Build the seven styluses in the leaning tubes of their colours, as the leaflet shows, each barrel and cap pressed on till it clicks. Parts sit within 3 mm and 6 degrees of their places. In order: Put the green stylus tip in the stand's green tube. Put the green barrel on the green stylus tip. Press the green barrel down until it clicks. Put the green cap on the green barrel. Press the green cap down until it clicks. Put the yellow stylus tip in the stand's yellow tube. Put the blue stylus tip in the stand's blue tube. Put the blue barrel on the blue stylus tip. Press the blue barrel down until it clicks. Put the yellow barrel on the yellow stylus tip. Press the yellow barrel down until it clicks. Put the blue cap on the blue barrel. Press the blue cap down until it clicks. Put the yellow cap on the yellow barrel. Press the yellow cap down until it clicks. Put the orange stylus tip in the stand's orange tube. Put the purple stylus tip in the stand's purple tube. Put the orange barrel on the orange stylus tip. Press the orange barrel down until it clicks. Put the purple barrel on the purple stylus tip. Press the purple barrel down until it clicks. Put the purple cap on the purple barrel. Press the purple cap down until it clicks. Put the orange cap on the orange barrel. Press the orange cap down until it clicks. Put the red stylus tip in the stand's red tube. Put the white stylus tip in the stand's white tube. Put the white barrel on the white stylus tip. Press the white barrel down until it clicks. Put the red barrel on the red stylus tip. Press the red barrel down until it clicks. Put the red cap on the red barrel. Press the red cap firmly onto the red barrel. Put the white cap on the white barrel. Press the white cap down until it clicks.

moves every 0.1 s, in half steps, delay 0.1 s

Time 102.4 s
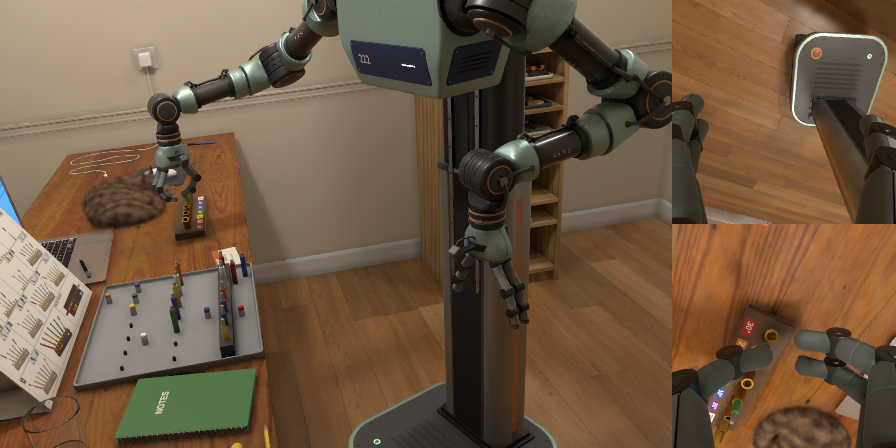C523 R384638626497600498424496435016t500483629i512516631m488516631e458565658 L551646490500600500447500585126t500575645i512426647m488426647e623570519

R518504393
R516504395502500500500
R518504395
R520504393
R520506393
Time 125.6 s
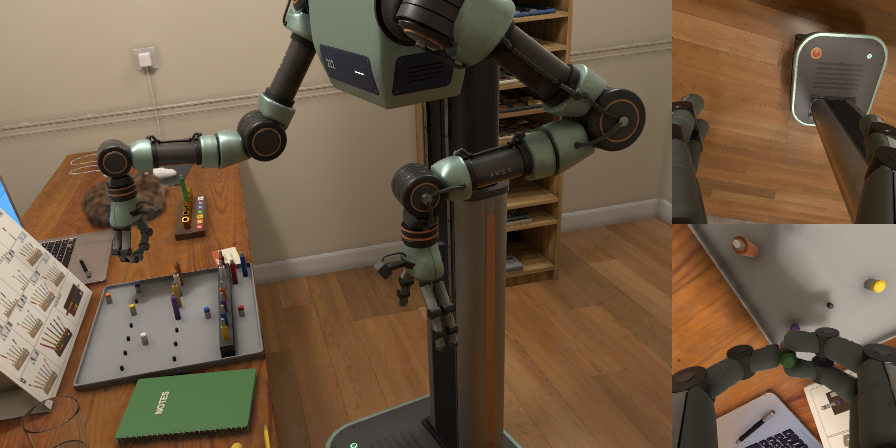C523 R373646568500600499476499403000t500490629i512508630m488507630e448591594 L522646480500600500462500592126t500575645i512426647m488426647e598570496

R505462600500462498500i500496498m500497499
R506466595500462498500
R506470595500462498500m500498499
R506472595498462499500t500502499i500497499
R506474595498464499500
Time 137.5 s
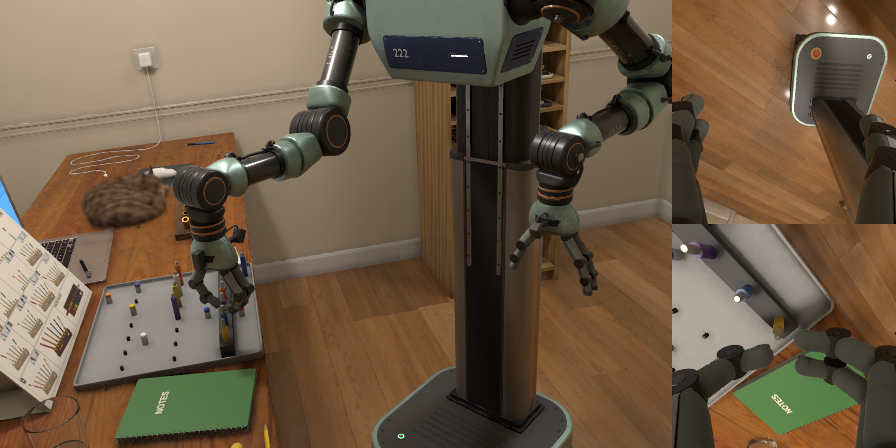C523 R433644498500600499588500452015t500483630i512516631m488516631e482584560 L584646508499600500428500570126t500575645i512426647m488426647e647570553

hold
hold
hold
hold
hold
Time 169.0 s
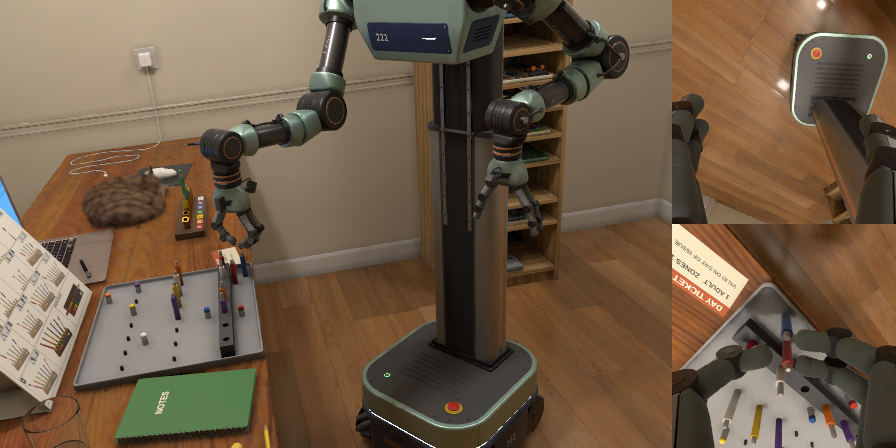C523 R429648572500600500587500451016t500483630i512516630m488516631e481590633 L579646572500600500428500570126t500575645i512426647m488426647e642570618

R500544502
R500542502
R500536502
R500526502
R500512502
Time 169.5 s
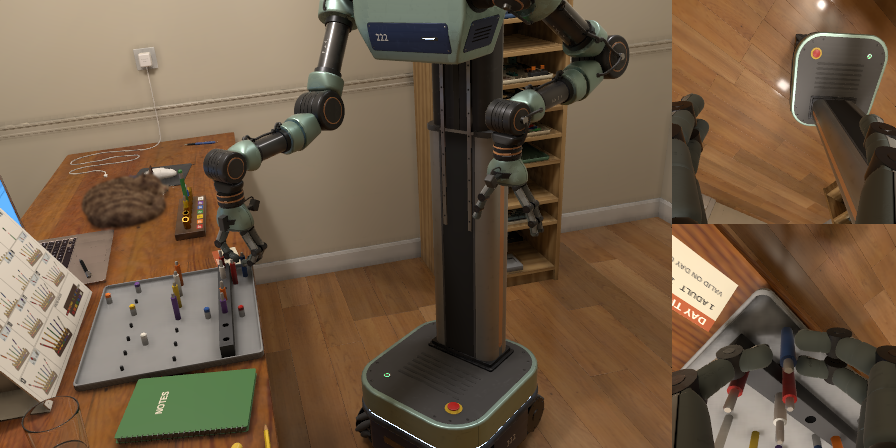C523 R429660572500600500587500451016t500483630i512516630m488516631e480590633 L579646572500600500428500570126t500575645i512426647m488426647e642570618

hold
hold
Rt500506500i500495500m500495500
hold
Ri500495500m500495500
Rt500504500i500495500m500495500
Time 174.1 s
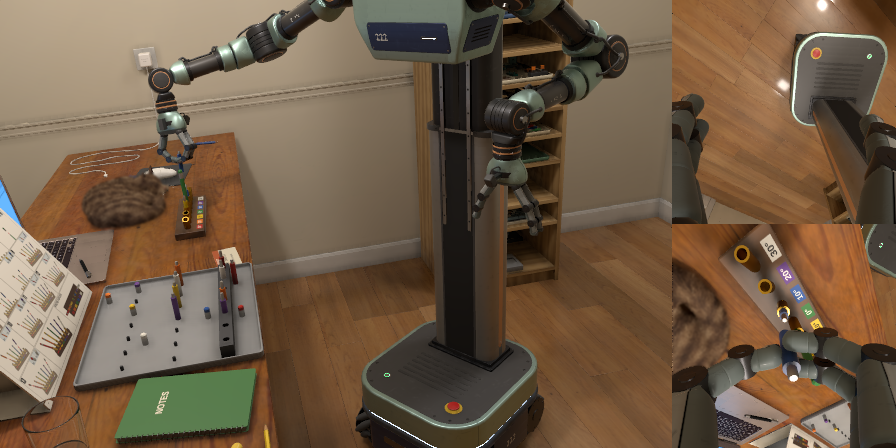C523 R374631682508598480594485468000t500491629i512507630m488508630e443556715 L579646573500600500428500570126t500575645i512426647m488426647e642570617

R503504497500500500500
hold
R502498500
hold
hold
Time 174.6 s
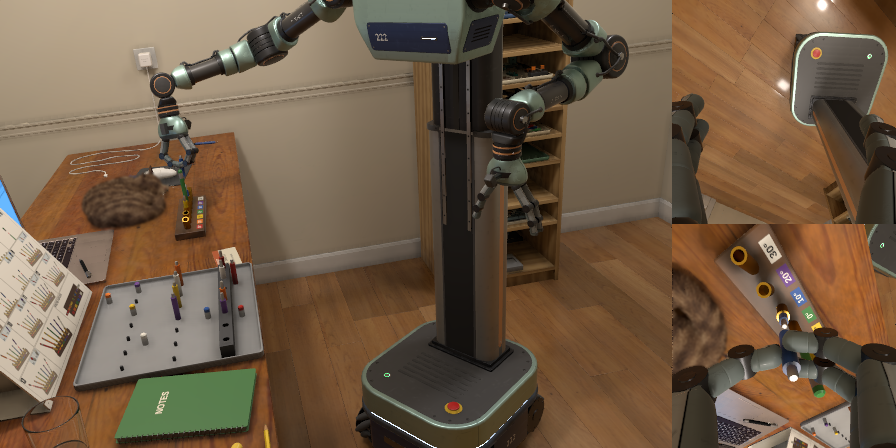C523 R374634682509598480594485468000t500491629i512507630m488508630e444558714 L579646573500600500428500570126t500575645i512426647m488426647e642570618

hold
hold
R503496497
hold
R503496497
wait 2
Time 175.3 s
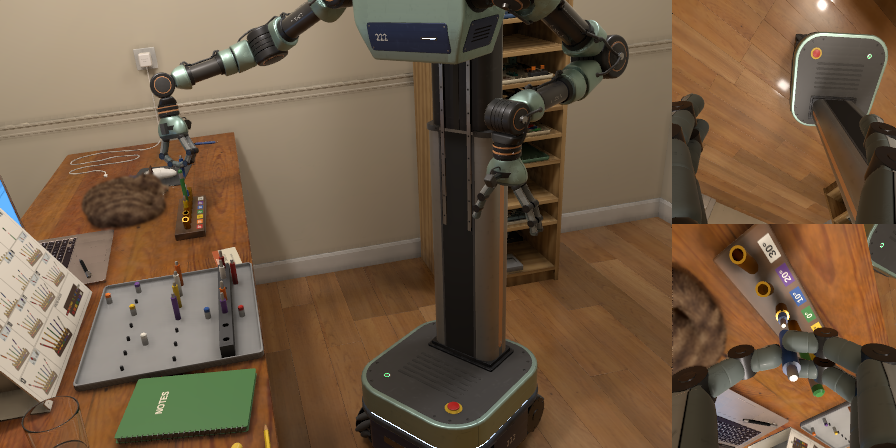C523 R374633682509598480594485468000t500491629i512507630m488508630e444558714 L579646573500600500428500570126t500575645i512426647m488426647e642570618

hold
R500504500500500498500
R500512500497500497500
R501518498497500497500
R501520496500498498500
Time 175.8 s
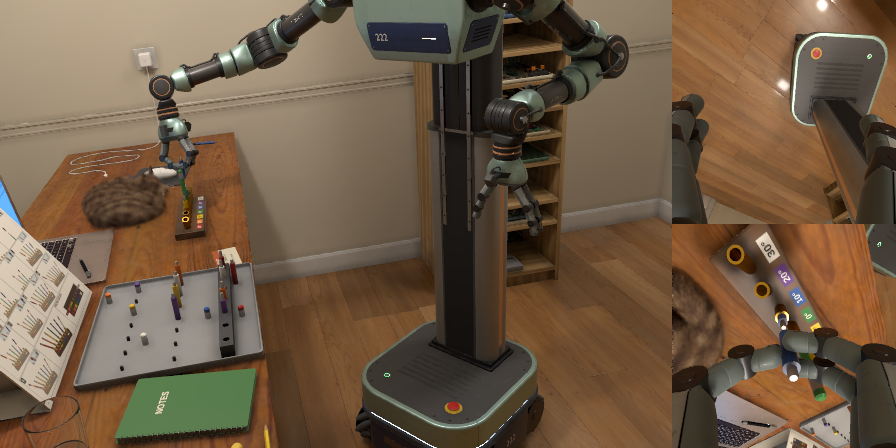C523 R374635682510597478593483468000t500491629i512507630m488508630e443560712 L579646573500600500428500570126t500575645i512426647m488426647e642570618

R503518495
R503514495
R503510497
R501506498
R502502500
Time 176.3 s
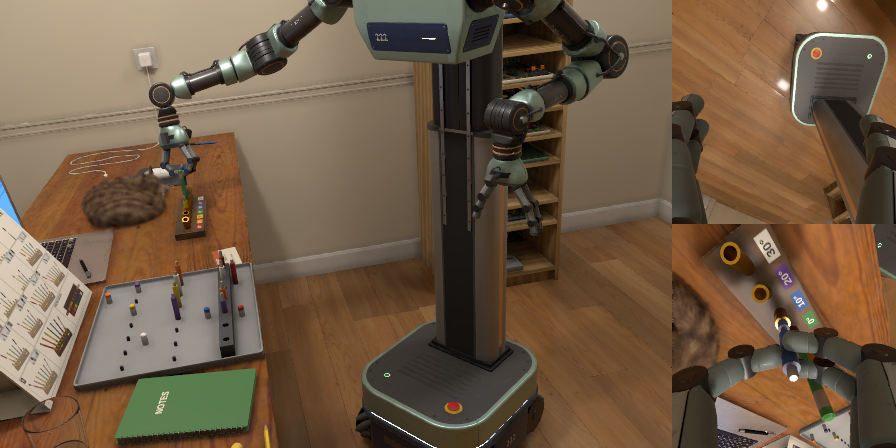C523 R374640681511597478593482469000t500491629i512507630m488508630e443563708 L579646573500600500428500570126t500575645i512426647m488426647e642570618

hold
hold
hold
R501504498
R503510495
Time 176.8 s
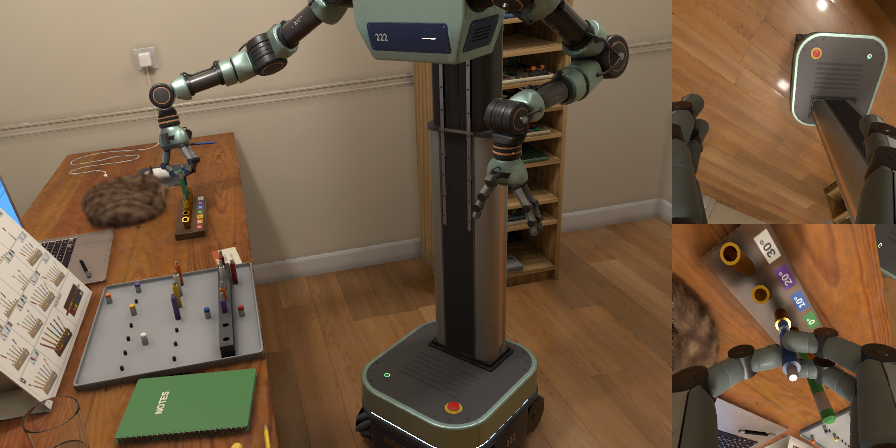C523 R374640681511597478594482469000t500491629i512507630m488508630e443563708 L579646573500600500428500570126t500575645i512426647m488426647e642570618

R503512495t500500499i500501499m500500499
R501512498t500493501i500508501m500507501
R501512498502502501500t500488503i500511501m500511501
R505516495503502505500t500488502i500512501m500512501
R507522494504502509500i500509501m500509501
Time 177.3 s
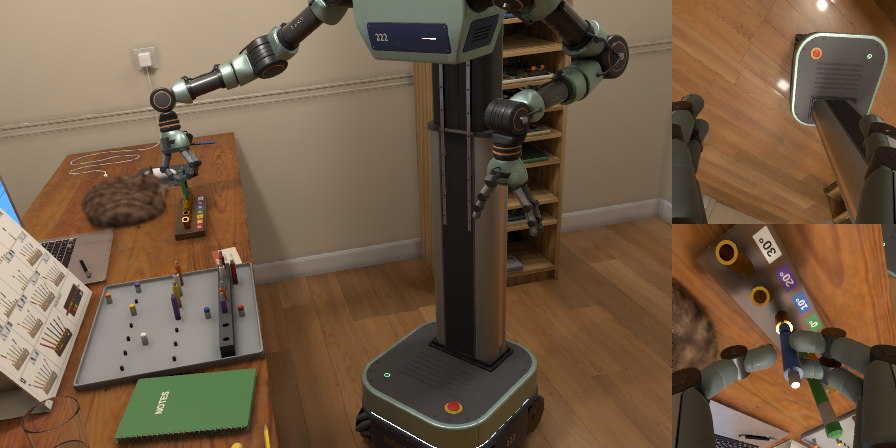C523 R374644680510597479593483468014t500484630i512514630m488514630e443565706 L579646573500600500428500570126t500575645i512426647m488426647e642570618

R507526494507502511500t500497499i500504500m500504500
R507532494506500509500
R504532493503500505500
R503532493
R503526495
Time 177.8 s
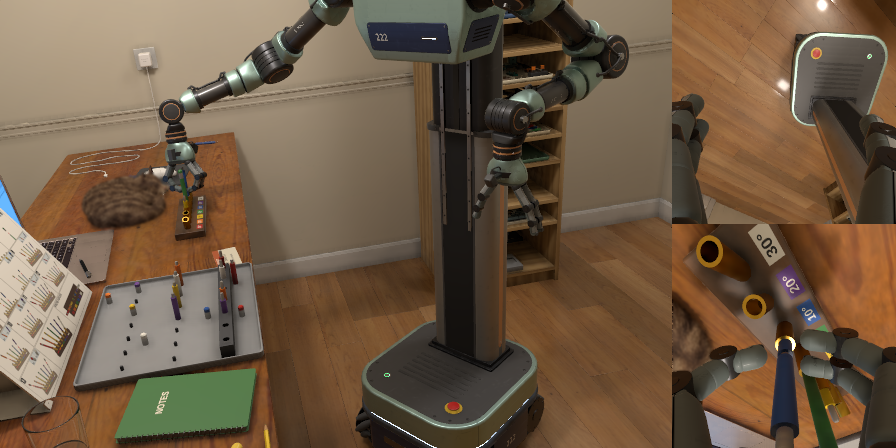C523 R375652679503598483594491467024t500479629i512520631m488520631e447569706 L579646573500600500428500570126t500575645i512426647m488426647e642570618

R503522493
R503518495
R507520494
R507522494
R503522495
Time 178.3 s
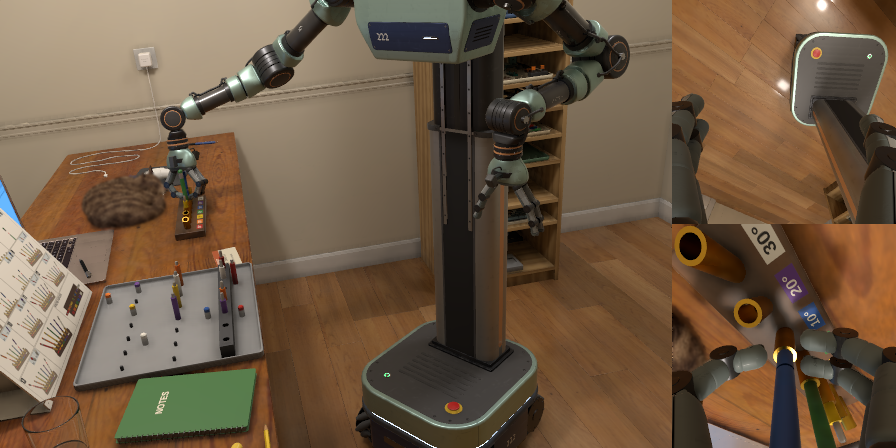C523 R376657678503599483594492467024t500479629i512520631m488520631e447572702 L580646573500600500428500570126t500575645i512426647m488426647e642570618

R503522495
hold
hold
hold
R506512499
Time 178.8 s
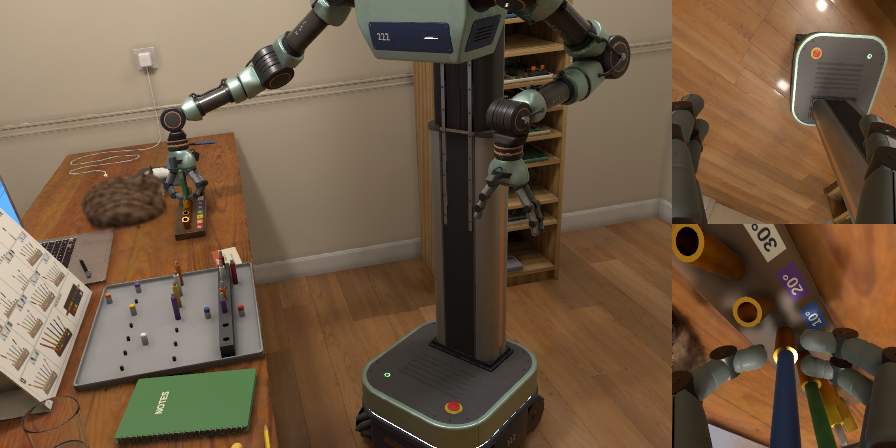C523 R375657677502599483594492467024t500479629i512520631m488520631e446572701 L580646573500600500428500570126t500575645i512426647m488426647e642570618

R504502499
R502494501
R502486501
R503472503
R501456506
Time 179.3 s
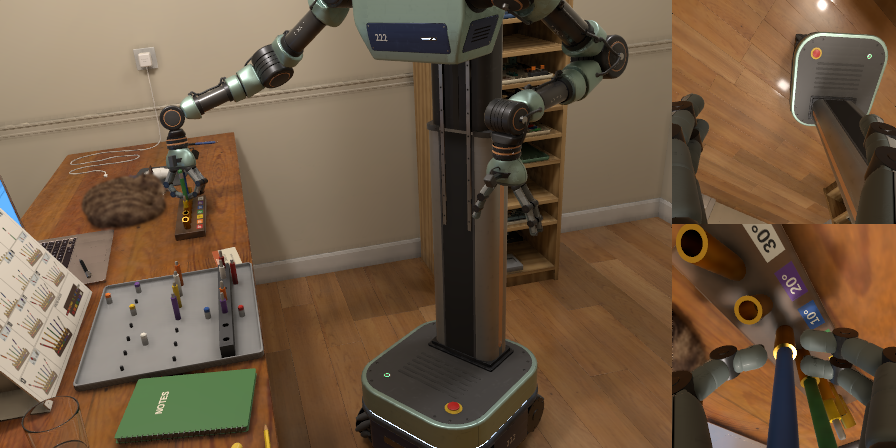C523 R375655677503599483594491467024t500479629i512520631m488520631e447571703 L579646573500600500428500570126t500575645i512426647m488426647e642570618

R499430513
R499410515
R499400515500504500500
R497400507500510498500t500504500i500496500m500496500
R496412482503518495500t500503499i500499499m500499499
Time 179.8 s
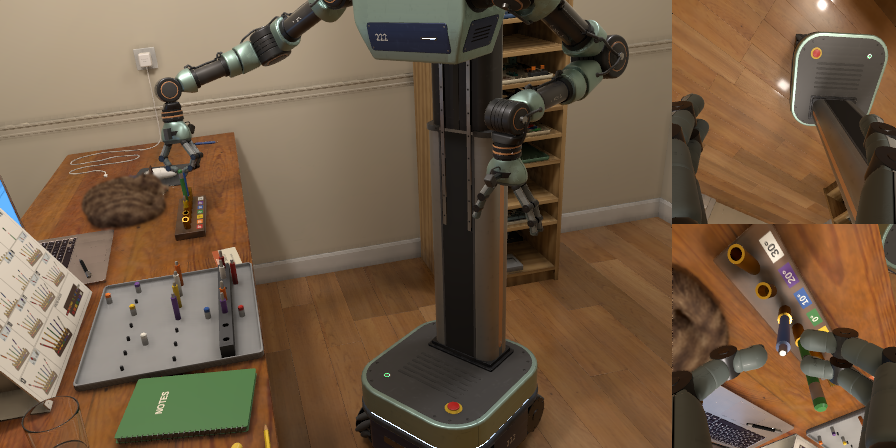C523 R375634681502599484593492465024t500479629i512520631m488520631e446559716 L579646573500600500428500570126t500575645i512426647m488426647e642570617

R495428454504526493500t500504500i500497500m500497500
R499450428504532493500t500501500i500499500m500499500
R506470412507536494500t500502499i500498499m500498499
R515486406507536494500t500499500i500499500m500499500
R522496409507536494500t500501499i500498499m500498499
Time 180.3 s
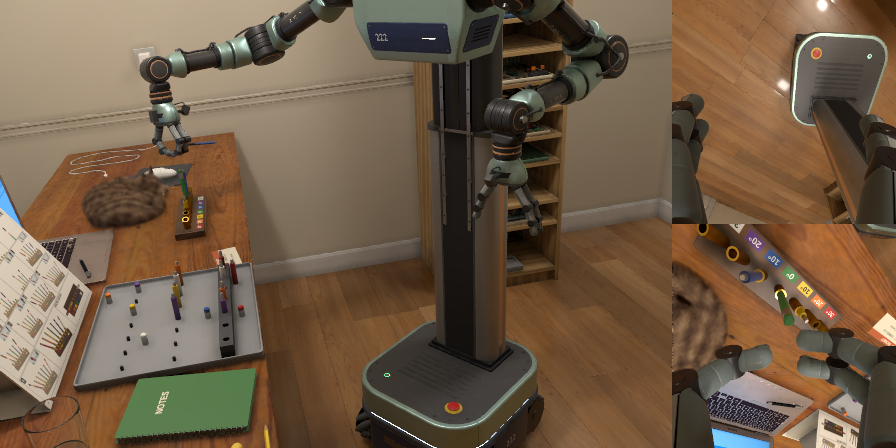C523 R374620665504599487580489440017t500483629i512517630m488517630e442557712 L579646573500600500428500570126t500575645i512426647m488426647e642570618

R526504412507536496500t500499501i500500501m500500501
R529510415505536497500t500502500i500499500m500499500
R530514419505538497500t500499501i500501501m500501501
R531514421505536497500t500502500i500499500m500499500
R533518422506536499500t500500501
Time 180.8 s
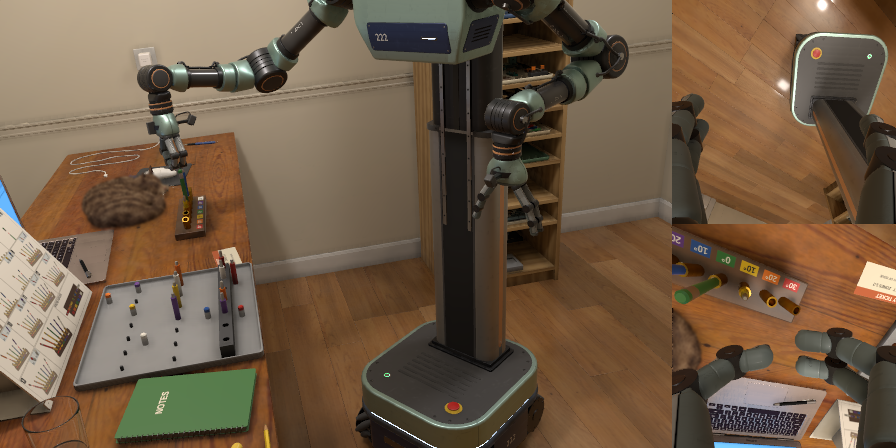C523 R381622642504600491554491416016t500483629i512516630m488516630e443572694 L579646573500600500428500570126t500575645i512426647m488426647e642570618

R533520424506536499500
R534520426506536499500
R537522423506538499500
R537524423504538501500
R537526423504536501500
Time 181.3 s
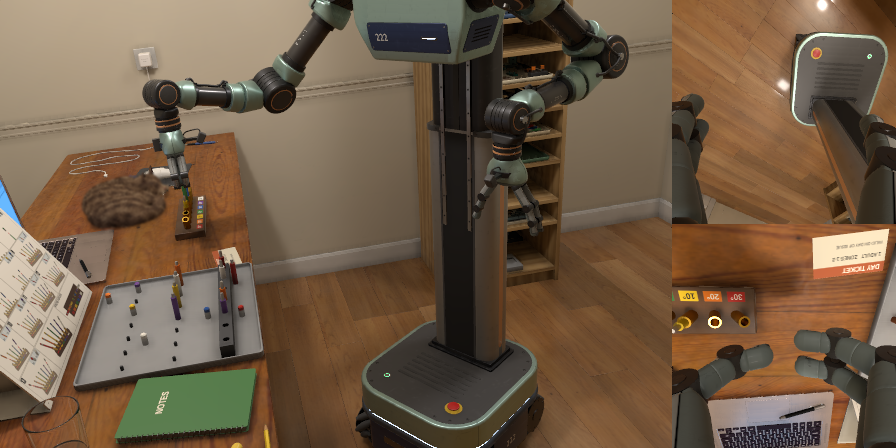C523 R390629621504600495522495403015t500483630i512516630m488516630e449583675 L579646573500600500428500570126t500575645i512426647m488426647e642570618

R538528425504536501500
R540530425504536501500
R541530420502538501500
R541532422502536501500
R543536420503536503500
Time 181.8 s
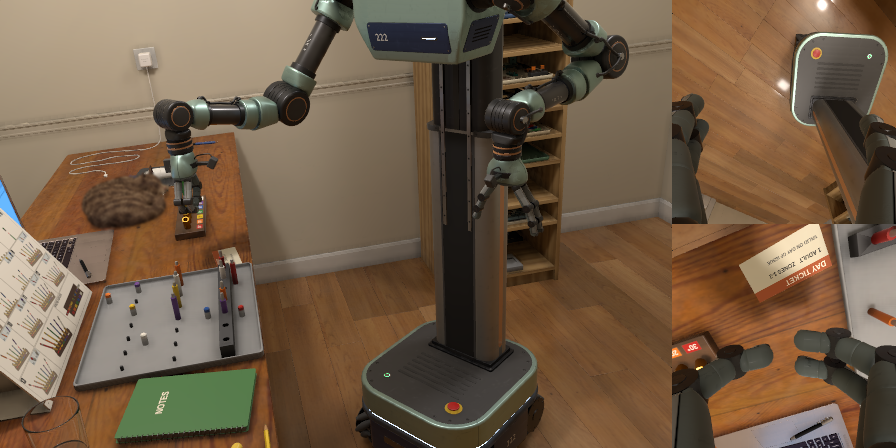C523 R400637600502600498488498401015t500483630i512516630m488516630e458588655 L579646572500600500428500570126t500575645i512426647m488426647e642570618

R542534424503532503500
R530526444502524501500
R520520462500516502500
R510510483
R503502497498502500500
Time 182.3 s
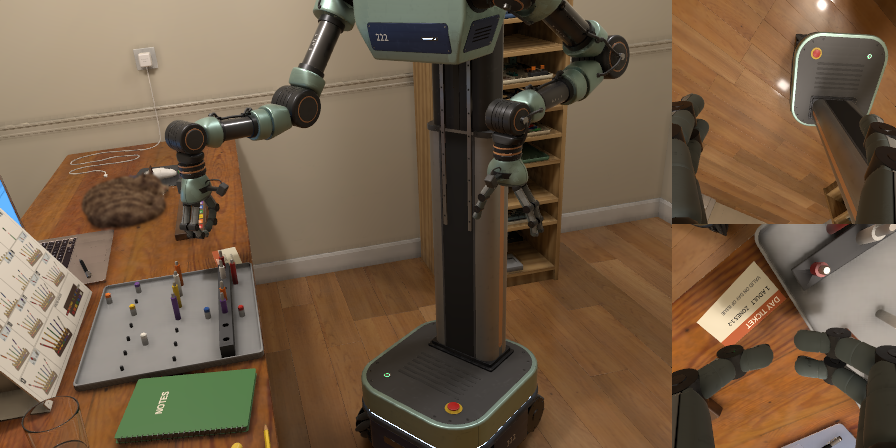C523 R409645584500600500465500406015t500483630i512516630m488516630e465587640 L579646572500600500428500570126t500575645i512426647m488426647e642570618

hold
R500498502500500500500
hold
hold
B504505498
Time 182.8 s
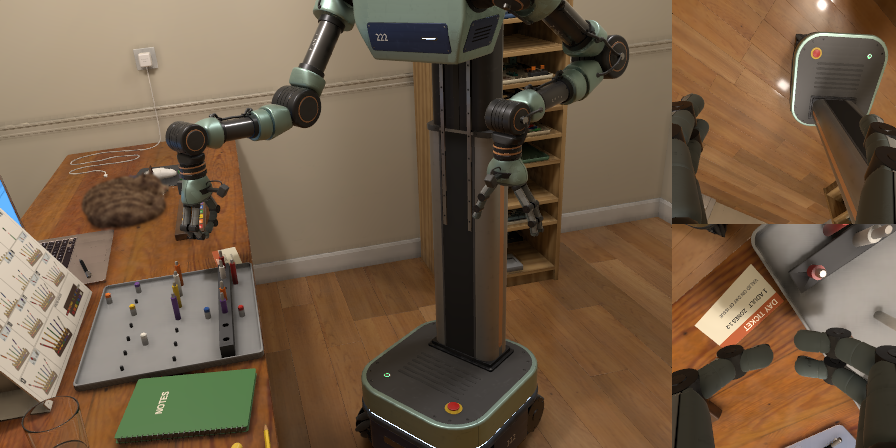C523 R408645584500600500465500406015t500483630i512516630m488516630e465587640 L579646572500600500428500570126t500575645i512426647m488426647e642570618

B512513494
B522523489
B530531485
B536539482
B540543481
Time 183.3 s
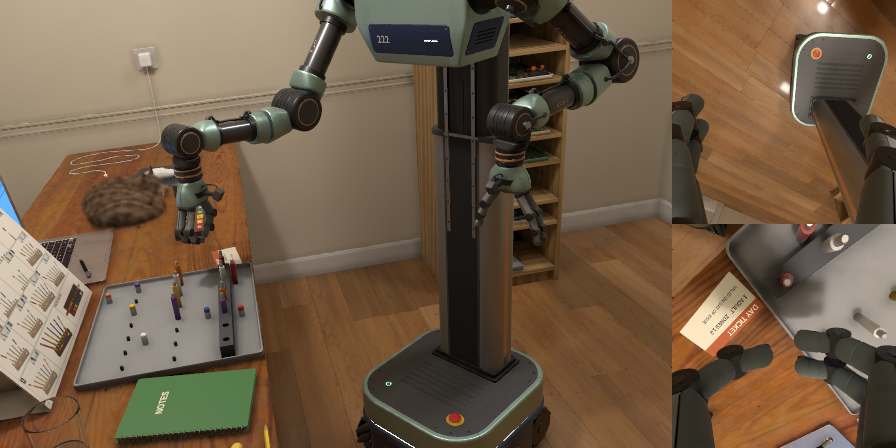C523 R407645575500600500462500408015t500483630i512516630m488516630e466587630 L577646558500600500431500572126t500575645i512426647m488426647e642570603

B543546479
B544547478
B543546478
B539541481
B535537483
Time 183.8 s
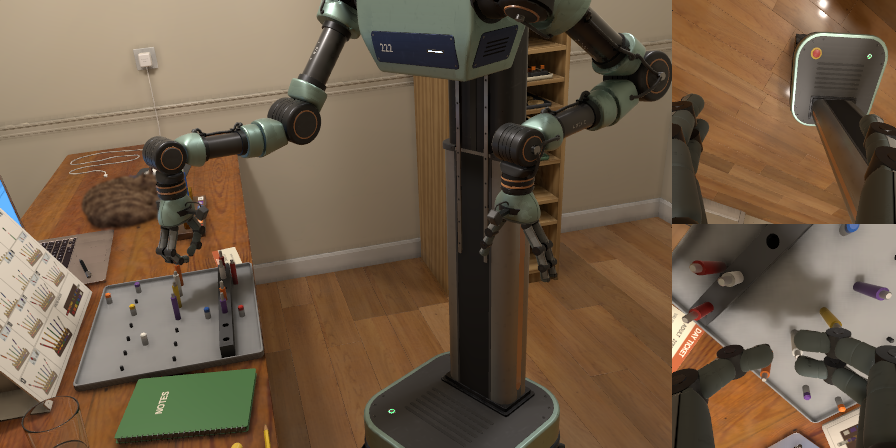C523 R403645553500600500455500411015t500483630i512516630m488516630e466587604 L571646521500600500437500578126t500575645i512426647m488426647e640570563

B528530486
B521523489
B512513494
hold
hold
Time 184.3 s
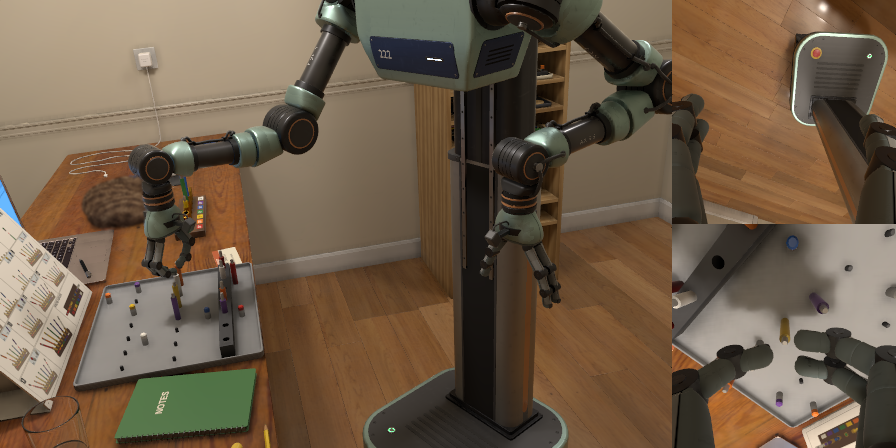C523 R400645541500600501451500413015t500483630i512516630m488516630e465587589 L567646503500600501440499580126t500575645i512426647m488426647e637570540

hold
hold
hold
hold
hold
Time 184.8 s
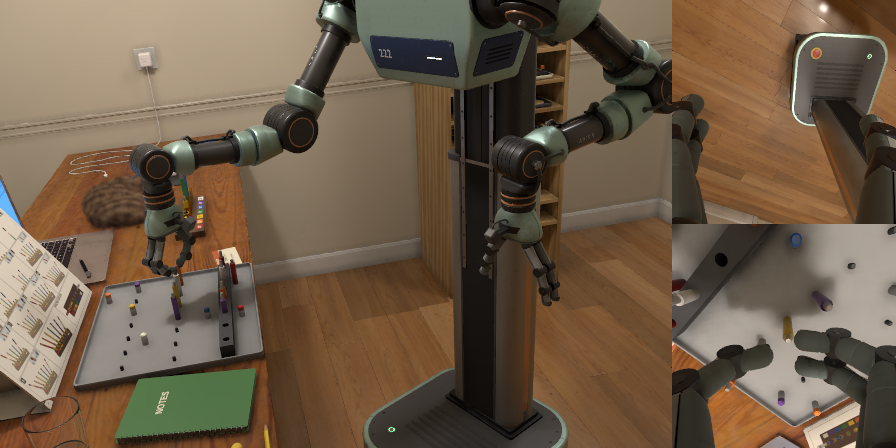C523 R400645542500600500451500413015t500483630i512516630m488516630e465587588 L567646504500600500440500580126t500575645i512426647m488426647e637570539

hold
hold
hold
R495508503
R489518507
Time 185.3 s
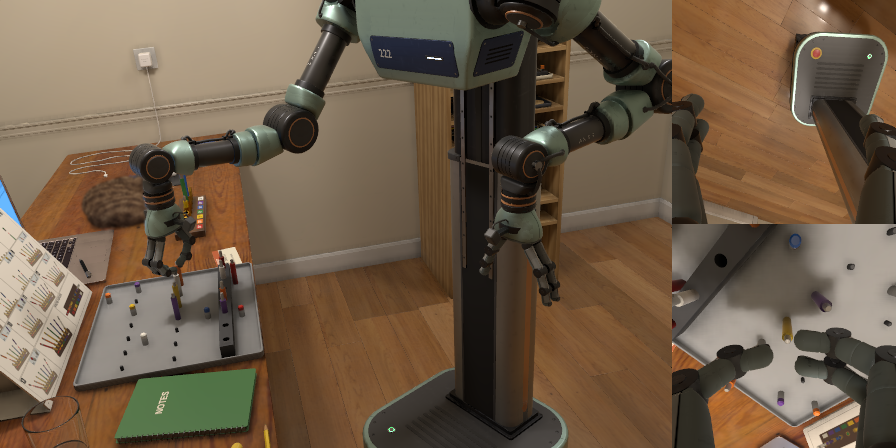C523 R400645542500600500451500413015t500483630i512516630m488516630e465587588 L567646505500600500440500580126t500575645i512426647m488426647e637570539

R492530508
R495542505
R499544502
R500542502
R502536501
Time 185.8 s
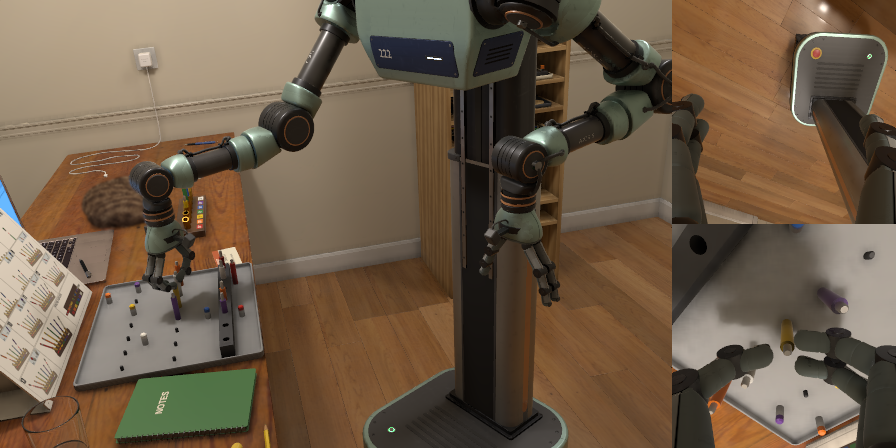C523 R398655543500600500451500413015t500483630i512516630m488516630e463586588 L567646504500600500440500580126t500575645i512426647m488426647e637570539

R502528501
R502514500
R502504501
hold
Rt500504499i500496500m500496500
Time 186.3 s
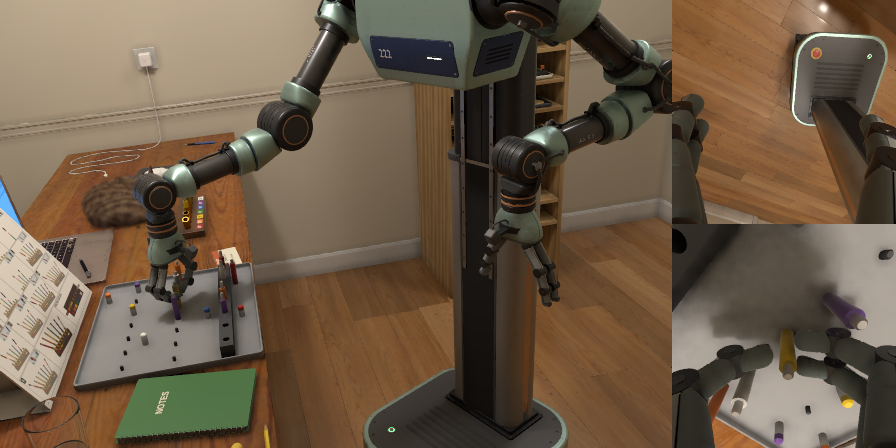C523 R398661543500600500451500413015t500483630i512516630m488516630e462585587 L567646504500600500440500580126t500575645i512426647m488426647e637570539

Rt500505499m500495500
Ri500495500
Rt500504500i500495500m500495500
Ri500495500m500495500
Rt500503500i500495500m500495500
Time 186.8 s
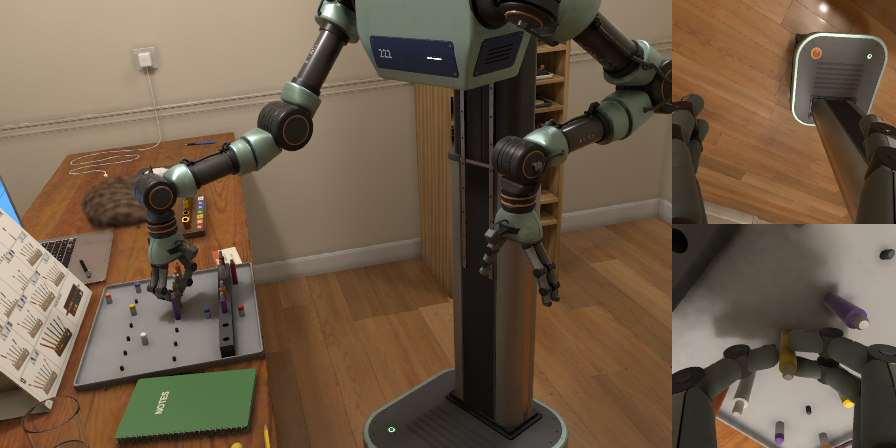C523 R398660543500600500451500413005t500488629i512510630m488510630e462585587 L567646504500600500440500580126t500575645i512426647m488426647e637570539

Rt500498500i500495500m500500501
Rt500500499i500500499m500500499
Rt500502498i500499499m500498498
Rt500505498m500497498
Rt500503498m500498499
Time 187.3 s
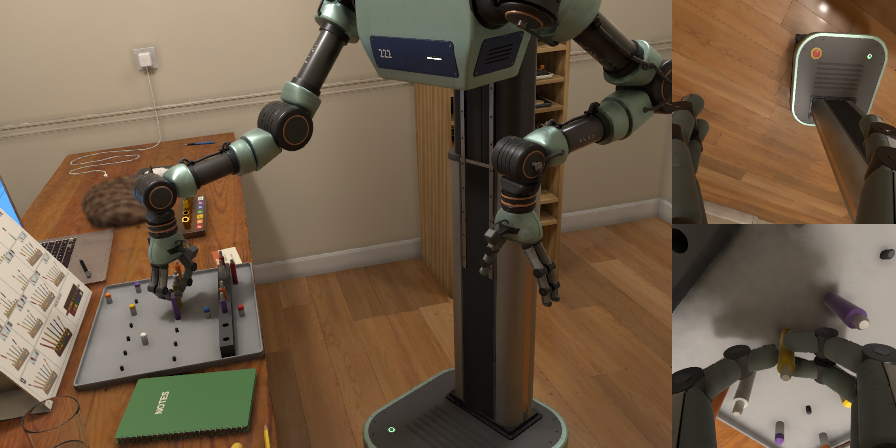C523 R398661543500600500451500413002t500488629i512508630m488508630e462585587 L567646504500600500440500580126t500575645i512426647m488426647e637570539

Rt500503499
Ri500498499m500497499
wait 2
Ri500497499
Rt500503499
R500500502
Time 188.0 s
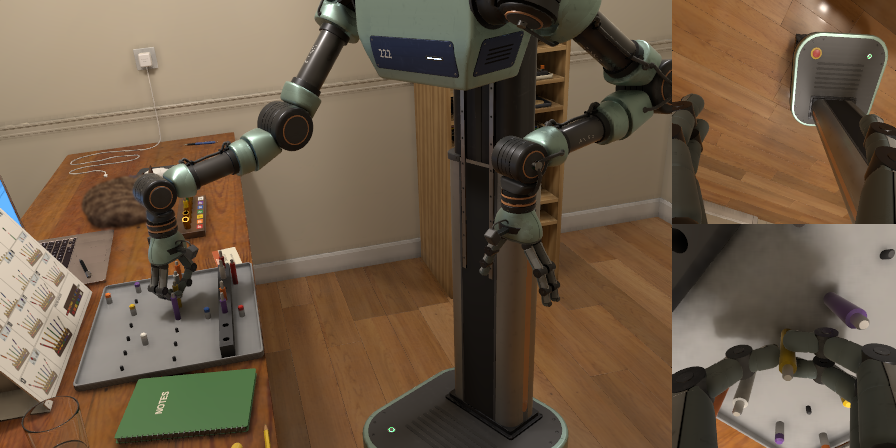C523 R398660543500600500451500413001t500489629i512508630m488508630e462585587 L567646504500600500440500580126t500575645i512426647m488426647e637570539

Rm500497499
hold
Rt500503498
Rt500504498
R500496502
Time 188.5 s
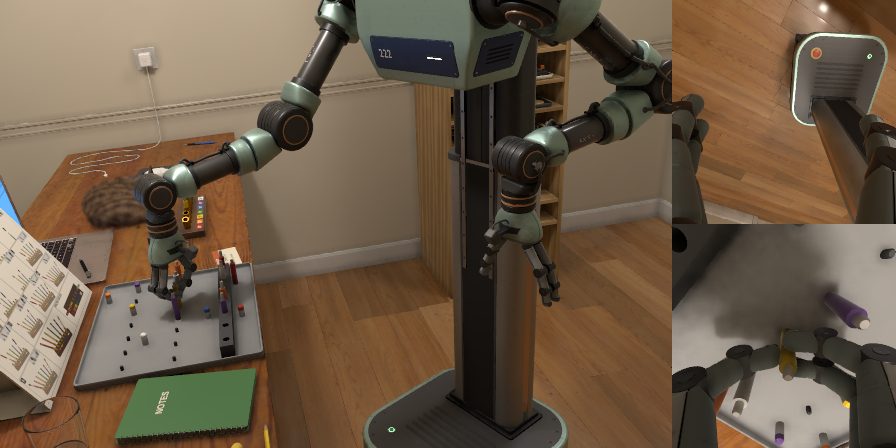C523 R398661543500600500451500413000t500490629i512507630m488507630e462585587 L567646504500600500440500580126t500575645i512426647m488426647e637570539

R500482502i500497498
R497464505500502500500m500496498
R486448518500510502500
R469440536502518501500
R457444562503526503500
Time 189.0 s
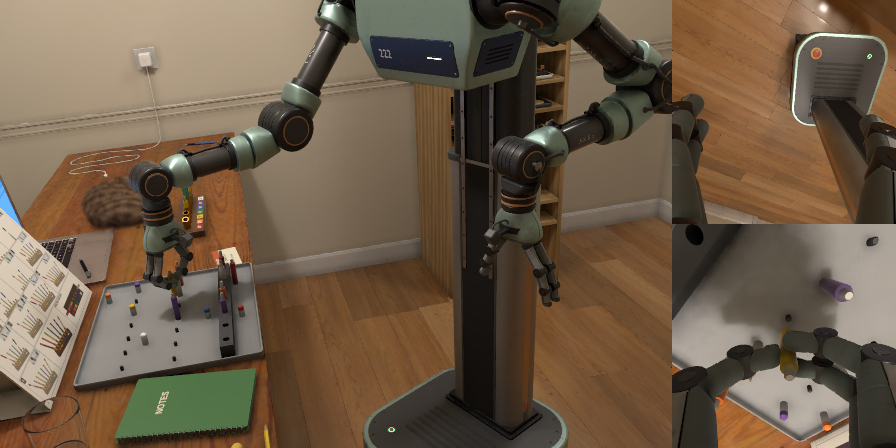C523 R396653546499600501447500415000t500490629i512507630m488507630e463586589 L567646504500600500440500580126t500575645i512426647m488426647e637570539

R453454579503528503500
R458464592503530503500
R463470597505532503500
R471474603505534505500
R473476603503534505500
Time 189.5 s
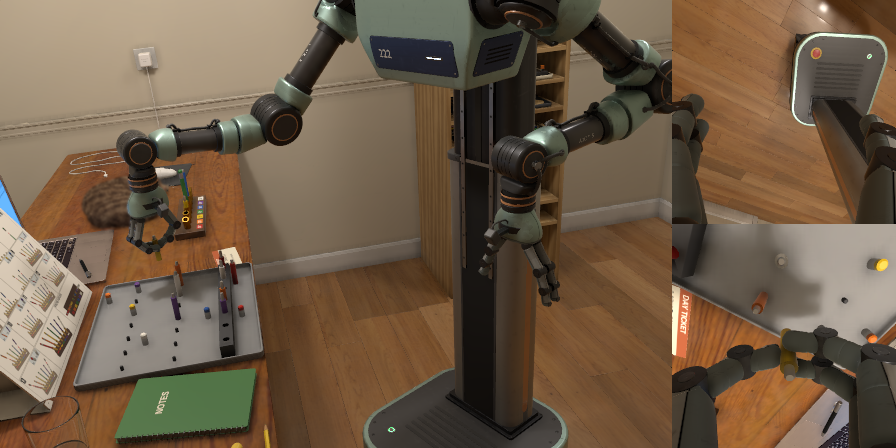C523 R384642569497600505425501433000t500490629i512507630m488506630e456585603 L567646505500600500440500580126t500575645i512426647m488426647e637570539

R480480606503534505500
R482482605503534505500
R486484606503534505500
R488486606503534505500
R492486605505534505500
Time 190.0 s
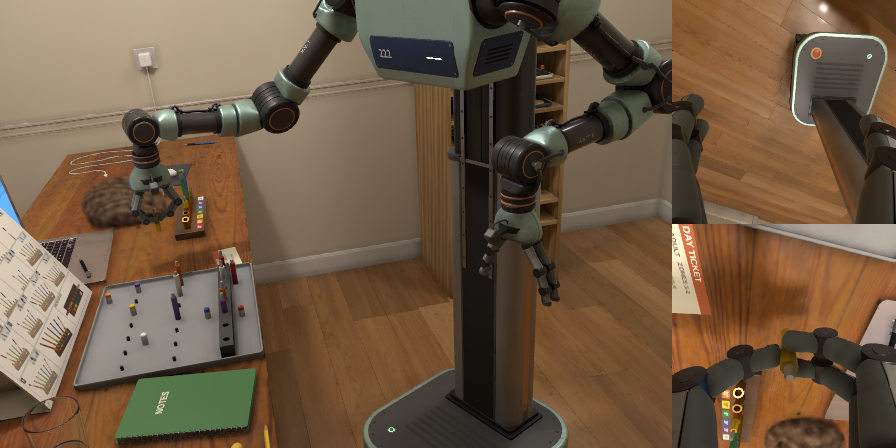C523 R379638598494599509408498461000t500490629i512507630m488506630e454583625 L567646505500600500440500580126t500575645i512426647m488426647e637570539

R496488606505534505500
R500488605504532507500
R501488609504532507500
R505490610504532507500
R509490607501530506500
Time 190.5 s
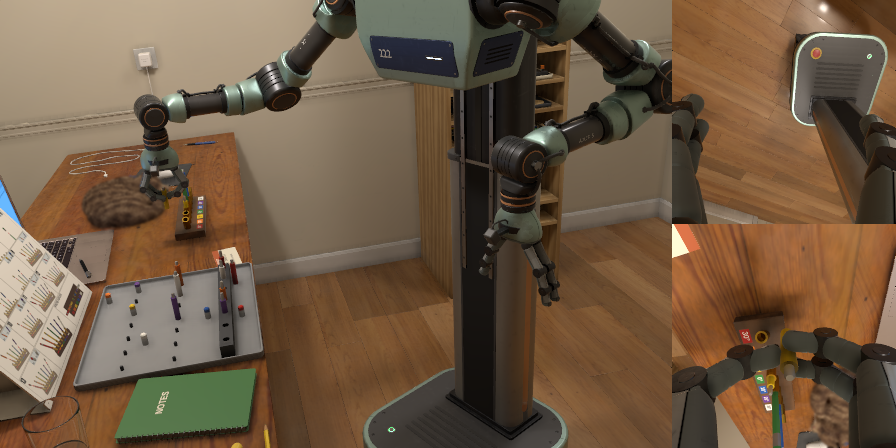C523 R377635627492598515401493491000t500490629i512507630m488506630e455575647 L567646505500600500440500580126t500575645i512426647m488426647e637570539

R512492604501530506500
R514492593501526506500
R513494573503518503500
R511496547502512501500
R507498521
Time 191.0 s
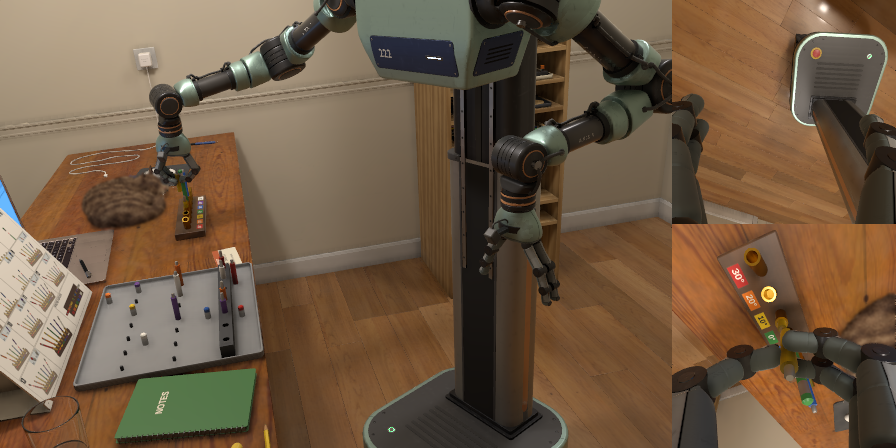C523 R380634651491598519402489513000t500490629i512507630m488506630e458561666 L567646505500600500440500580126t500575645i512426647m488426647e637570539

hold
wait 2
R502498500
hold
R502502501498500499500
R501510504497502497500
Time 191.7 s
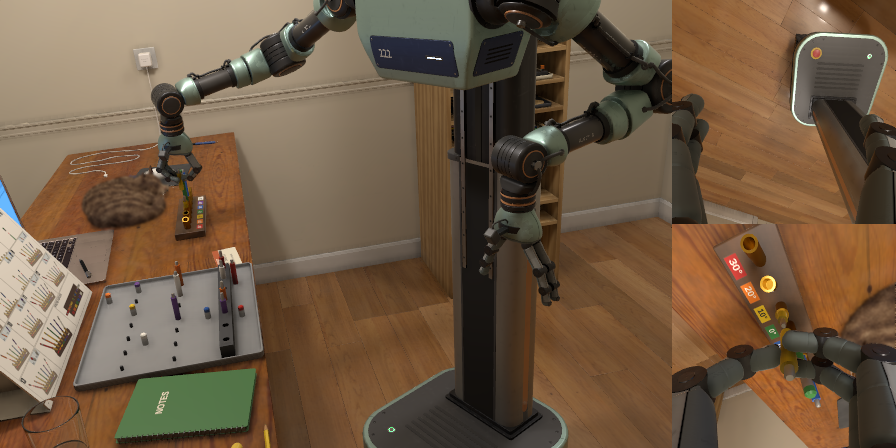C523 R380634653492598519402489515000t500490629i512507630m488506630e458558668 L567646505500600500440500580126t500575645i512426647m488426647e637570539

R501516504497502497500
R500516502497500497500
R502516501
R502514501
R502510501
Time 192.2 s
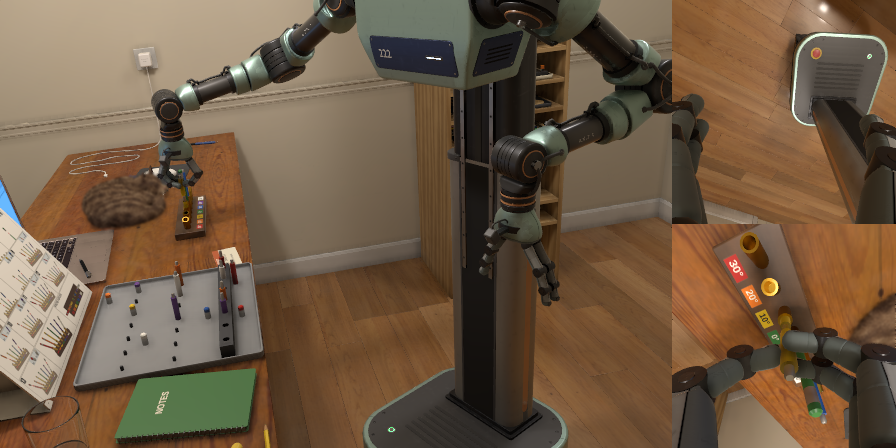C523 R381639654495598517402492516000t500490629i512507630m488506630e458562665 L567646505500600500440500580126t500575645i512426647m488426647e637570539

R500506502
R502502500
hold
hold
hold
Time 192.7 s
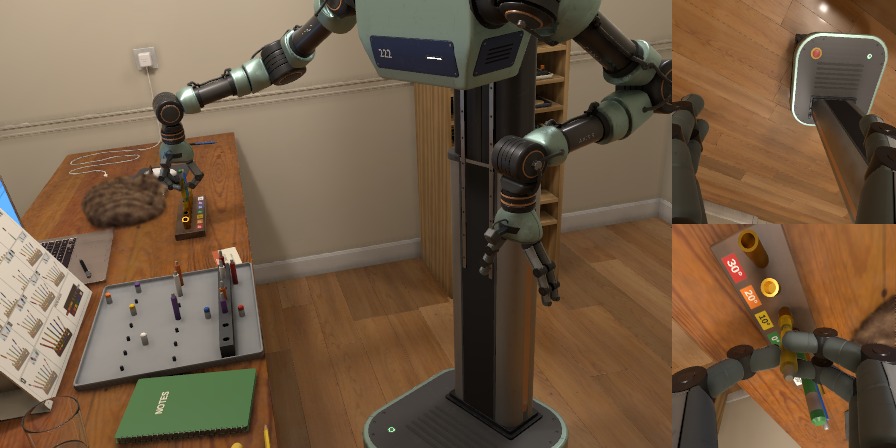C523 R381640654494598517402492515000t500490629i512507630m488506630e458563664 L567646505500600500440500580126t500575645i512426647m488426647e637570539

R500506500
R500512502m500497499
R500512502t500500499i500501500m500501500
R500512502t500493502i500508501m500509501
R500512502t500489501i500511501m500513501
R502518501500500498500t500489502i500512501m500512501
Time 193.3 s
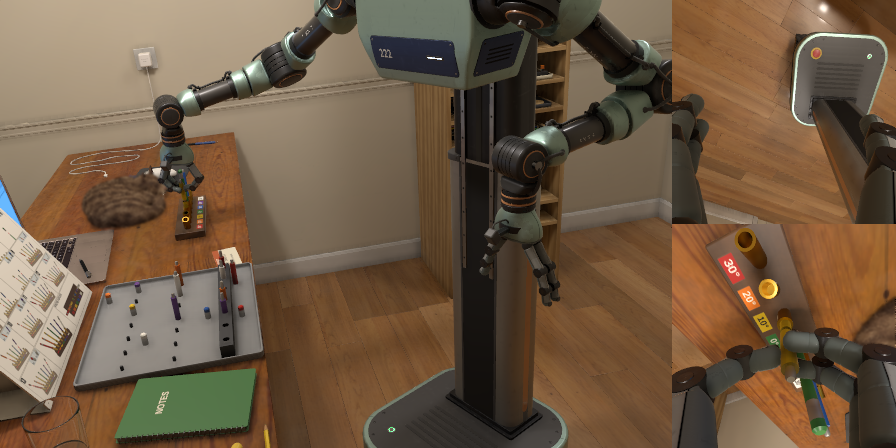C523 R380642655494598517402491515002t500489628i512508630m488507630e458565663 L567646505500600500440500580126t500575645i512426647m488426647e637570539

R499522502m500509500
R498526500501500498500t500497500m500504500
R498532500
R499536502
R499532504500500500500
